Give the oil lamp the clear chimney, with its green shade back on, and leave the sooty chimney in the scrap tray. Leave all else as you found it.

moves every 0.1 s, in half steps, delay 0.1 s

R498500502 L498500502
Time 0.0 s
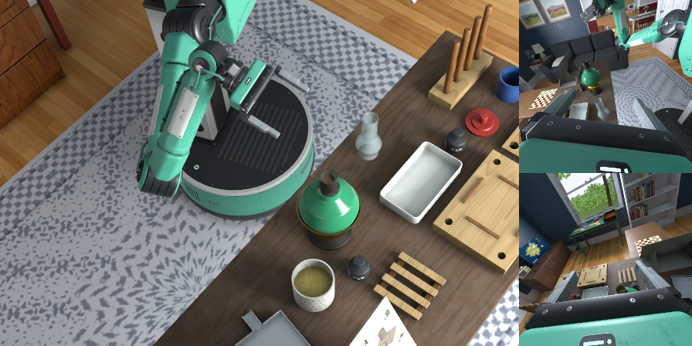C558 R489805473582533453445520419110e401867474 L555832580440532427437538568110e554880681

B500495494
L498502502 B498483479
B496468462
B495460452
B496462454
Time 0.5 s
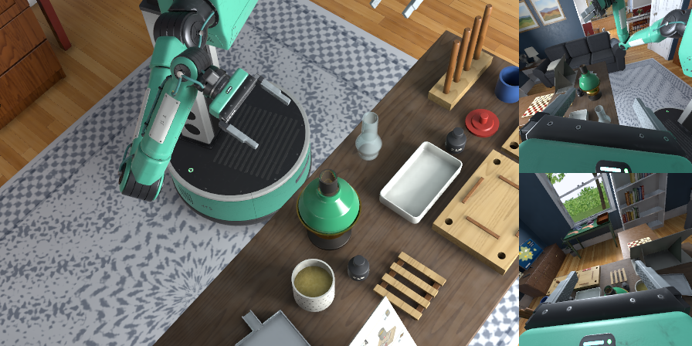C558 R473805462578533447439519423110e389867470 L547832564435531431442538572110e554880667

B497473467
hold
hold
R507496515
hold
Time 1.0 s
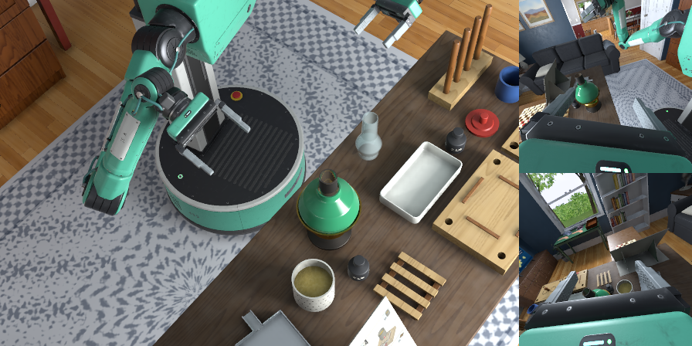C558 R456805451574533441434520428110e368866464 L537832547430531436448538576110e551880646

hold
hold
hold
hold
hold
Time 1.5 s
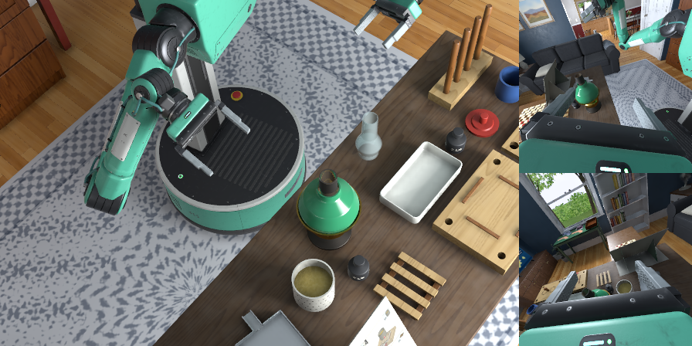C558 R455805450574533441434520428110e368867465 L537832546430532437448538577110e551880645

hold
R512522510501496504484 L492504481504494501470
R531544518500490508500 L485508460511486502500
R551568525500484510500 L478514437516478500500
R560582531501480514500 L473516424519470502500
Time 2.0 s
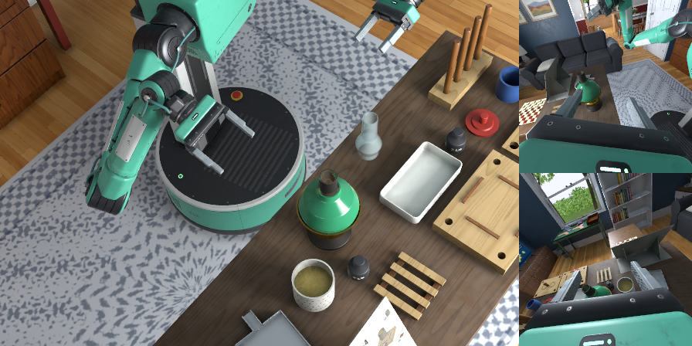C558 R461813453576537446437517424094e369870466 L534834538435536433441532574080e552878642

R566592536500478516500 L469520419521468503500
R568594538500480516500 L472524422522466505500
R568596538500480516500e504502501 L475526424522466505500
R567594540500482516500e505494495 L475528428520466508500
R565594541500484516500e512486491 L476530432520464508500
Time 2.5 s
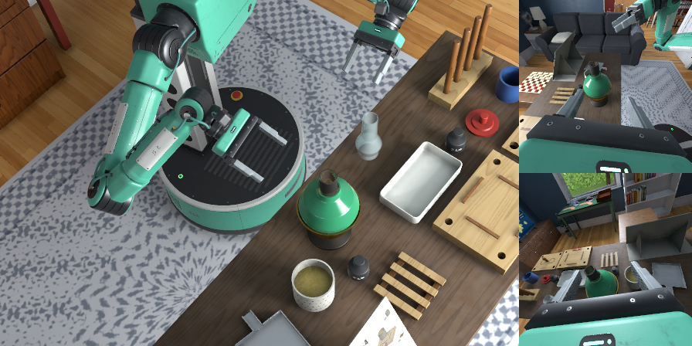C558 R477835461578547459449510415094e369873467 L528839519452546425422518560080e552874635

R565594541498486519500e519484485 L477534435520464508500e489486453
R562592539498486519500e538498485 L479534441518466508500
R560586538500488516500e551514489 L482536447516468509500
R548568532499492513500e552524494 L487528460512474506500
R532548525498494509500e541524499 L490520476509482504500
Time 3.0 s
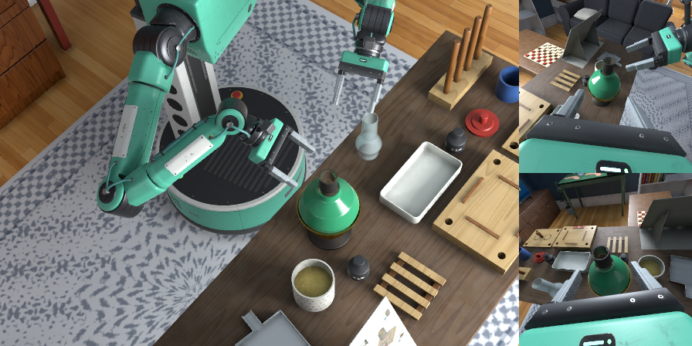C558 R494859470574559467458502409094e375873465 L522848502471556422407502536080e549871623

R514524515 L494510491
R504508507500498502500
hold
hold
hold
hold
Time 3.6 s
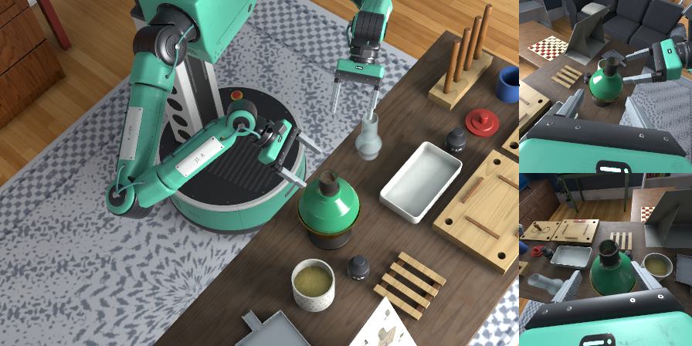C558 R497863473573561469460500408094e381877465 L521849500475558423405500531080e547870620

R497502503 L499502504
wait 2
R498500502 L499500504
hold
L499500504500498500500
R503512497
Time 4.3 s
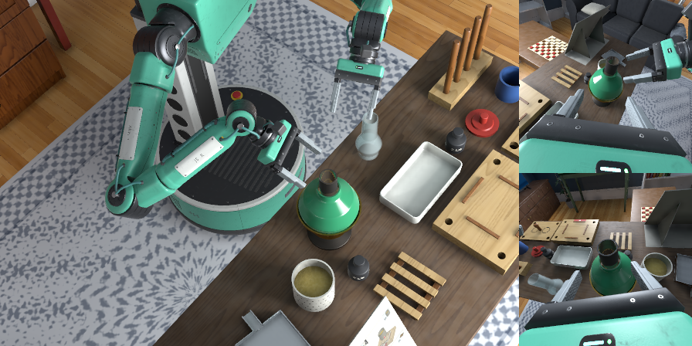C558 R497863473573561468460500408094e380876465 L521849500475558423405500531080e547870620

R513530485 L498500502500500500500
R527548475
R543558472
R550556474e540540512
R545542482e541536511
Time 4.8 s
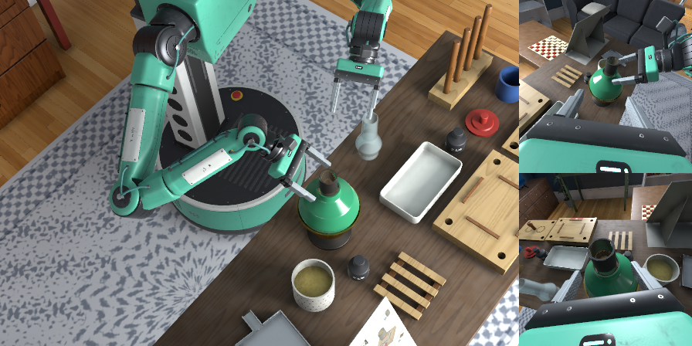C558 R504873467573561469460500408094e381880466 L521849500475558423405500531080e547870620

R531526491
R512512497
hold
hold
hold
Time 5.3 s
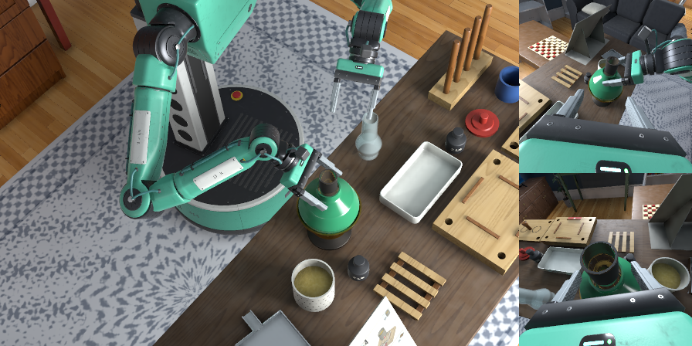C558 R509878464573561469460500408094e386886468 L521849500475558423405500531080e547870620

R501500504500500500460
R499500504500500500460
R498500502500500500467
hold
hold
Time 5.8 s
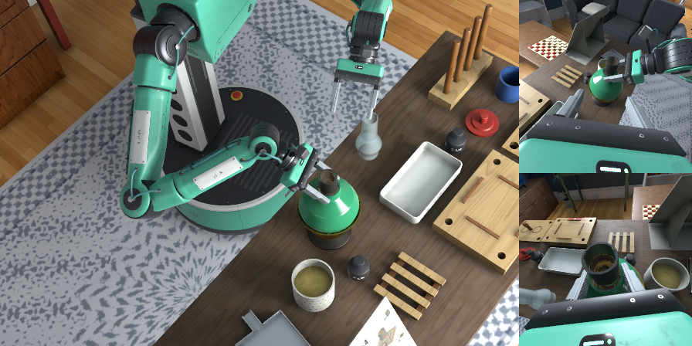C558 R509877465573561469460500408059e387886468 L521849500475558423405500531080e547870620

hold
R498492502500500500492
R500472502
R500448502
R499430504 L499500504
R498418502e543474482
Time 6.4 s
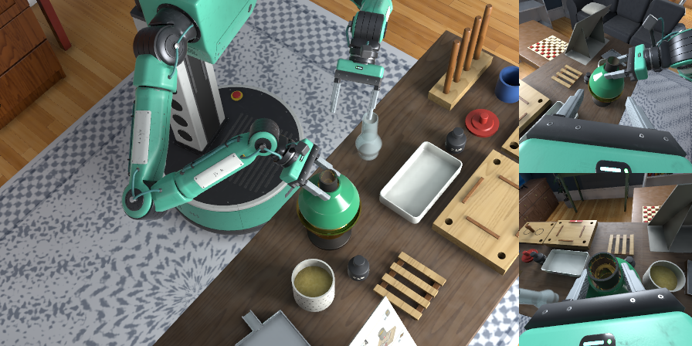C558 R509871464573561469460500408059e389883467 L521849500475558423405500531080e547870620

R498408502e553472482
R500402502
R500396502
R493396489500504500500
R485402469500508500500e543452482
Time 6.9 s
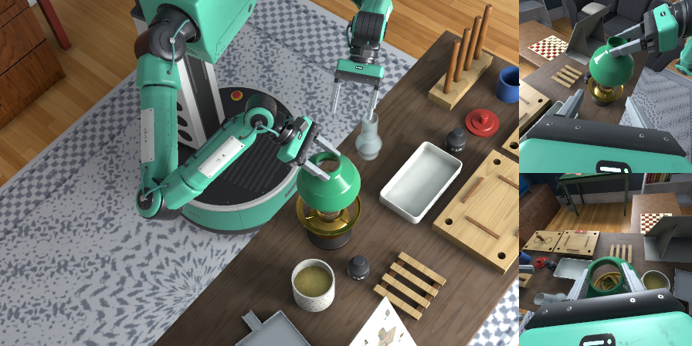C558 R509846464572561468460500408059e400875461 L521850500475558423405500531080e547870620

R475420444500514498500e522460487
R468444423500518498500e500468490
R461468408500522500500 L492506494500498500500
R457484401498524500500 L485516477500494500500
R455492401498524500500 L473528453500490500500
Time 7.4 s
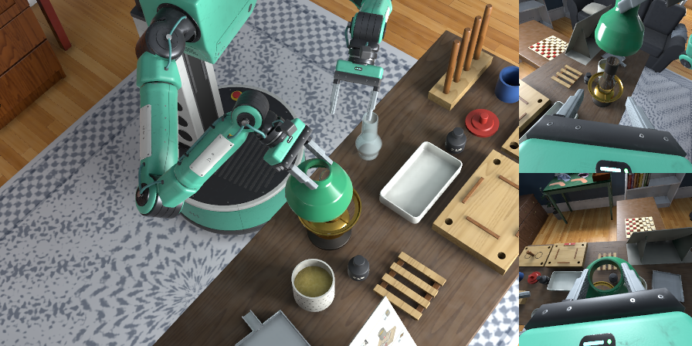C558 R501830443566561457445500417059e400864458 L520851498476558422404500529080e546870619

R458494405500522500500 L462538433500488500500
R464494420500520500500e483492498 L455544420498484500500
R473496443498514498500e494496499 L455544418498484498500
R485498469498508498500 L460540431498486498500
R493498489500504500500 L470528449500488500500
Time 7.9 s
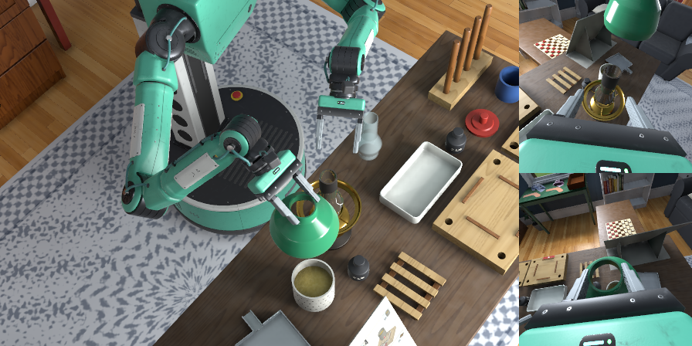C558 R493829424559561447434500425059e395862457 L511860479485558420402500518080e539872607

L481518471500492500500
R499498504
hold
L501500504
hold
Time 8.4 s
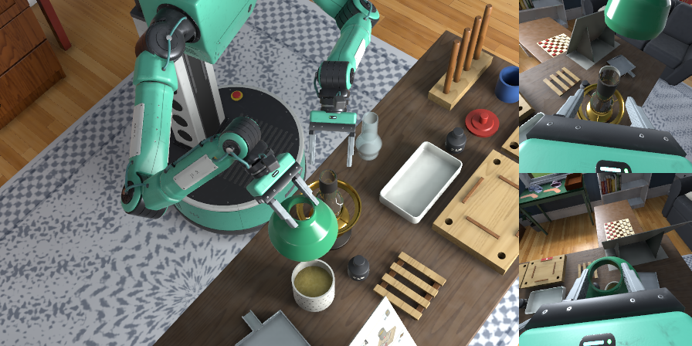C558 R493829423559561447433500426059e395861457 L507864474489558419401500513080e534872601

hold
hold
R499498506
hold
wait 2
L495508487
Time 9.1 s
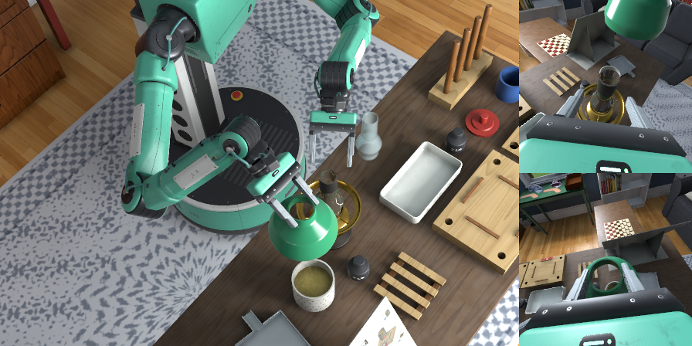C558 R493829423559561447433500426059e395861457 L507864474489558419401500514080e534872601

L493518469
L489530453
L488534447
L489530453
L493520467
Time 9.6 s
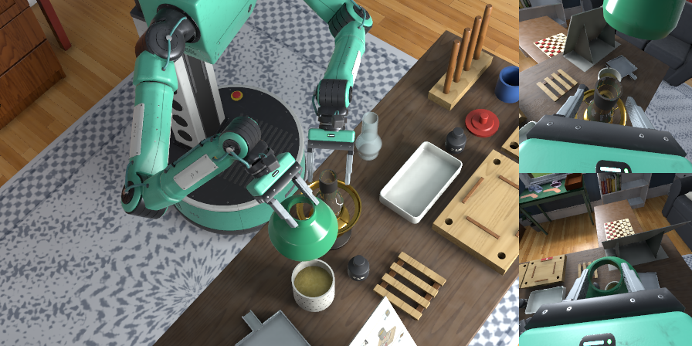C558 R493829423559561447433500426059e395861457 L505870463489558420401500514080e528871595

L496510484
hold
hold
hold
L499500504500500500460
L499500504500500500460
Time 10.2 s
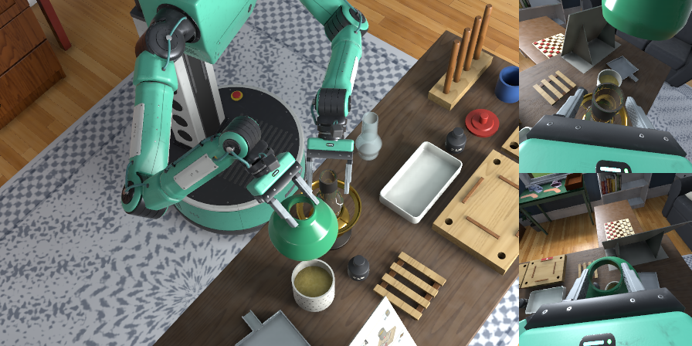C558 R493829423559561447433500426059e395861457 L505872459489558419401500514080e525871592

L499500504498500500469
hold
L498496502
L498478502
L500454502500500500494
